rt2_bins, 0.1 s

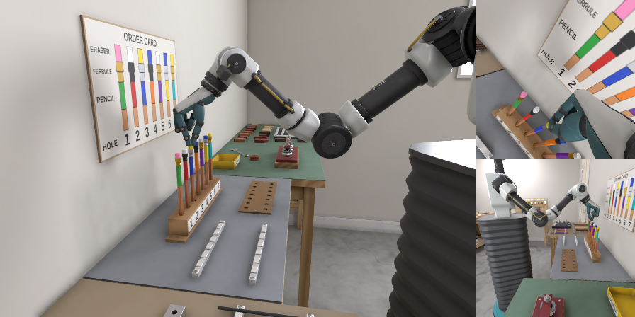R 575 -369 1095, 1 0 -100, 99 -13 2, 0, tips 15 40 125, 17 50 125, 6 44 70, -10 41 63, -21 40 57. Base. Camera 612 414 1254, -20 -95 -26, -98 21 -1

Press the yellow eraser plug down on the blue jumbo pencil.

0 127 128 134 128 128 128 255 128 127 128 128 129 128 128 128 128 128 128 128 128 128 128 128 128 128
